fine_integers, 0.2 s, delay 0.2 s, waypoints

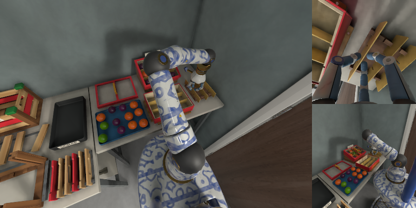R 468 -262 52, 6 0 -100, 10 -100 0, 17, tips 0 -17 147, 14 8 147, -14 8 146. Base. Head -16 56. Camera 9 132 672, 54 -15 -83, -27 -96 0
46752,-26247,5206,-31348,-1517,-1001,1682,0,-1665,14668,1437,834,14680,-1361,834,14638,0,0,0,-2781,9781

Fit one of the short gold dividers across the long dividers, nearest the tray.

46764,-26248,4382,-31383,-1659,-1057,1647,0,-1679,14672,1397,845,14649,-1355,814,14636,63,5,-9,-2815,9764
